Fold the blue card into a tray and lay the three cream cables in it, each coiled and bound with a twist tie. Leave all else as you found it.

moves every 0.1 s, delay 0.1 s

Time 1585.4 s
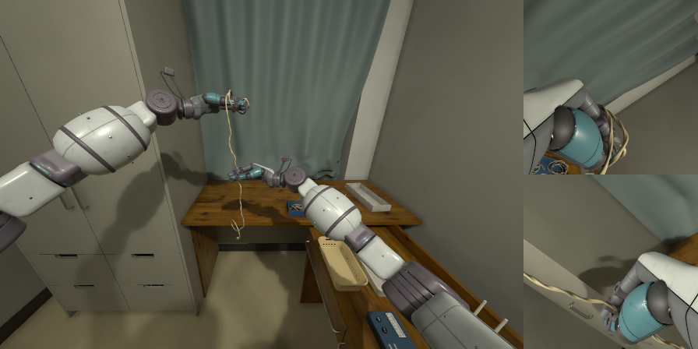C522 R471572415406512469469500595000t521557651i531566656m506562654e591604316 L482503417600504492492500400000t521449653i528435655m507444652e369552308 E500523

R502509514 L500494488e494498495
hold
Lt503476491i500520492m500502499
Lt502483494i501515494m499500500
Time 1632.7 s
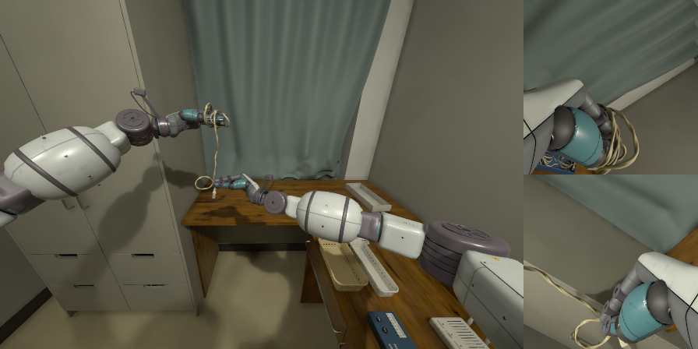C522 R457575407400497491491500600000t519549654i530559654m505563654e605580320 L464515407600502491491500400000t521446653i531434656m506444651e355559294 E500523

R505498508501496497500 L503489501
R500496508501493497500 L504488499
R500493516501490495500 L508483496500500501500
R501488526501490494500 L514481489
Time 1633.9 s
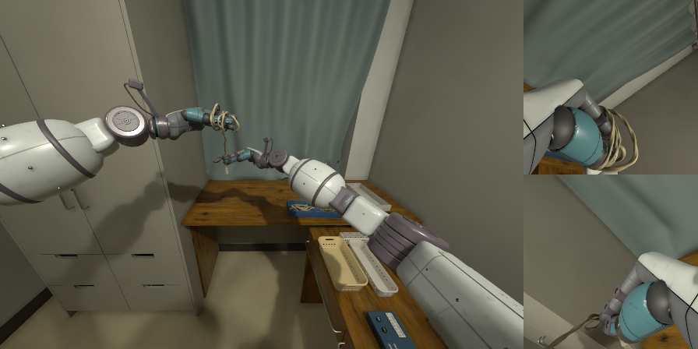C522 R462561440403521489489501599000t519549654i530559654m505563654e582574330 L475515386599508492492500400000t521446653i531434656m506444651e346549282 E500523

R505450518502506473500 L495544485501501508500
R508449510502504471500e478420504 L492544492500500509500e493506487
R510448500502502471500e477424499 L490544500500500509500e495505491
R513450491501501471500e479431494 L488543508501500509500e499507496
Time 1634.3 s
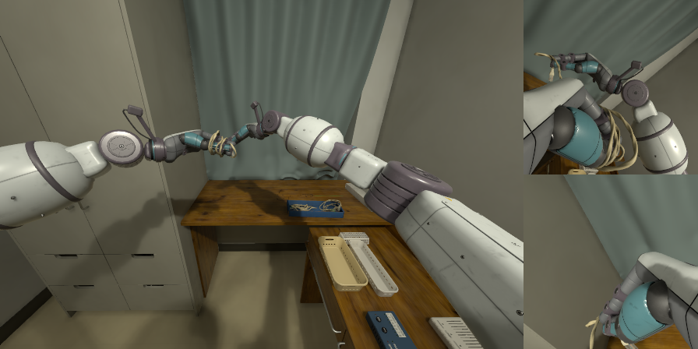C522 R464544449415553498498501600000t519549654i530559654m505563654e575542334 L474533378598518492491500400000t521446653i531434656m506444651e341553275 E500523

R514453483501500472500e481439491 L487542516501500509500e501510502
R516456477501500473500e486445488 L485539522500500509500e504510506
R516460471500500475500e491450486 L485536527500500508500e506509509
R515464466500500478500e498455485 L486531530501500507500e508508513
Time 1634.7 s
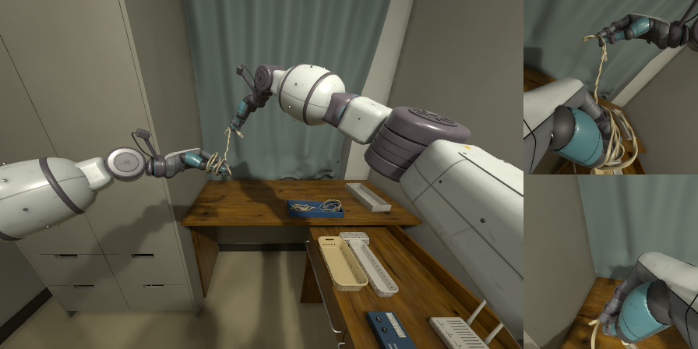C522 R472523444446584500499500600000t519549654i530559654m505563654e568517330 L468553383594532492491500400000t521446653i531434656m506444651e342557275 E500523

R513470462500500482500 L488528533501500506500e510510516
R512475458500501486500 L490523537500500505500e513510520
R509479454499501491500 L493517541e517509524
R505487459499500495500 L497513536
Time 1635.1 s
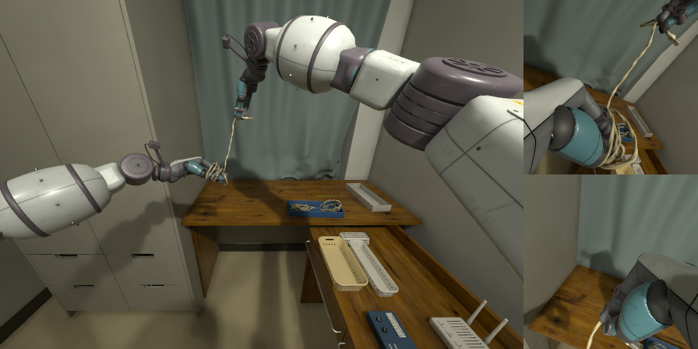C522 R479509428469595501500499600000t519549654i530559654m505563654e571500324 L462565397591539491490500400000t521446653i531434656m506444651e346561282 E500523

R502494476 L499507521500499501500
R500499492
hold
hold
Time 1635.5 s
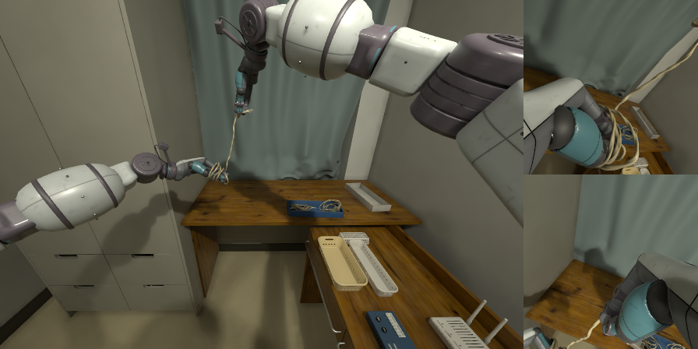C522 R480506417474596501501499600000t519550654i530559654m505563654e576496321 L461569406591541491490500400000t521446653i531434656m506444651e350563288 E500523

hold
hold
L502500500
hold
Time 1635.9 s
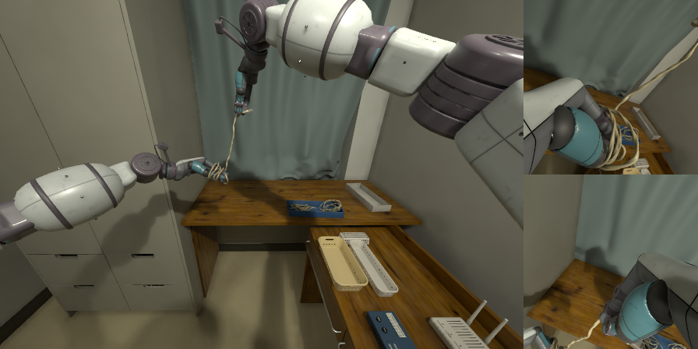C522 R480506417474597501500500600000t519550654i530559654m505563654e577496321 L461569406591541492491500400000t521446653i531434656m506444651e351563288 E500523

hold
hold
R495501482500499502500 L507494515500500499500
R490504466500497505500 L514488530500500498500
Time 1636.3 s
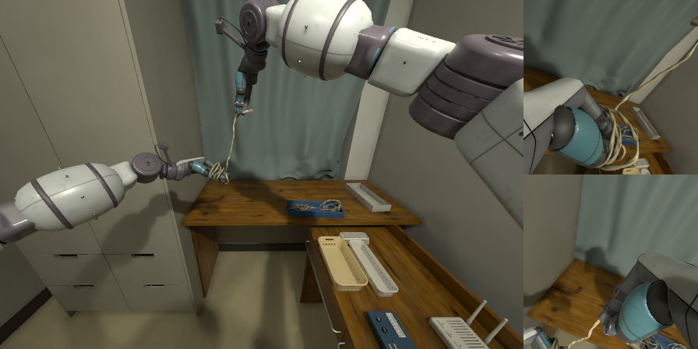C522 R480506417474596500500500600000t519550654i530559654m505563654e576496321 L461569406591541492491500400000t521446653i531434656m506444651e350563288 E500523

R489507460499495508500 L521483535500500498500
R490512464498495510500e529513497 L521482534500500497500e526496530
R486518468498493513500e529521500 L521479530500499496500
R482524472498491515500e528530503 L519477526500499495500
